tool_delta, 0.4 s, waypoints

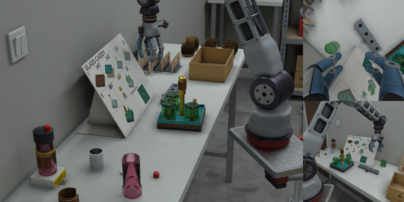R -18 682 2019, 0 100 -1, 56 -1 -83, 58, tips 19 -37 146, 18 37 146, -18 37 146, -18 -37 146. Base. Camera 1672, -1 40 92, 100 2 0

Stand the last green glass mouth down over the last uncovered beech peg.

R505412540501500500501t500501500i500501500m500501500r500500500 B500500500
